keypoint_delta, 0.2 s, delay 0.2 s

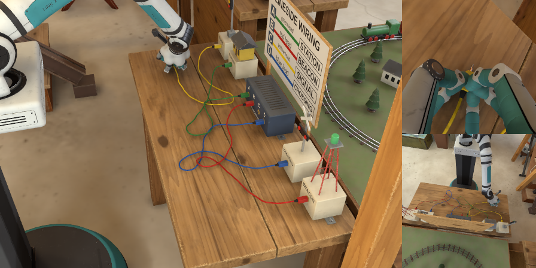R -114 972 1556, -18 78 59, 98 20 5, 7, tips 0 -11 140, 5 -2 136, 7 8 139, -2 13 140, -11 -10 141. Base. Camera 997, 0 65 76, 100 0 0

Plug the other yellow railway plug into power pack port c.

R501472499504501501495499501t500514490i485506487m486482482r510475479l524516478 B500500500
